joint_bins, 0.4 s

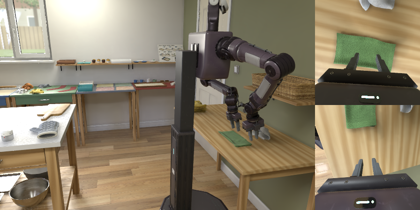R joints 44 78 -112 126 -8 -38 13, 249 -240 120, 26 14 -95, 97 -5 26, 26. L joints 24 24 -82 102 -49 -73 -45, 277 0 86, 26 0 -97, 8 -100 2, 50. Torso joints 932. Base. Camera -589 -1359 676, 21 94 -27, 98 -22 0

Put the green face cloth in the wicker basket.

128 128 128 128 128 128 128 60 134 128 118 123 138 134 127 116 128 128 128 128
